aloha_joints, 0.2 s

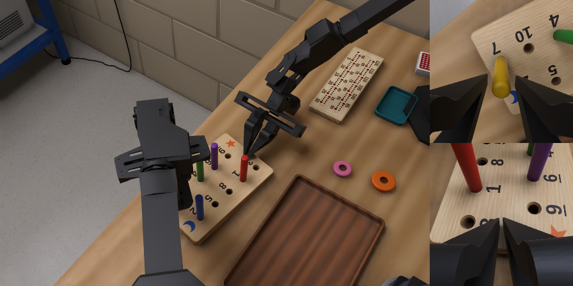R joints 34 21 115 75 37 64, 377 -116 30, 4 72 -69, 100 -3 3, 3. L joints 47 44 48 0 88 -171, 433 66 91, 0 -1 -100, -61 -79 1, 24. Camera 132 341 771, 34 -48 -81, -82 -58 -1
[0.823, 0.761, 0.844, 0.007, 1.536, -2.982, 0.36, 0.591, 0.367, 2.011, 1.306, 0.641, 1.125, 0.05]

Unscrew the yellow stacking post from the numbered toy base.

[0.823, 0.764, 0.842, 0.006, 1.539, -2.982, 0.05, 0.591, 0.367, 2.011, 1.306, 0.641, 1.125, 0.05]
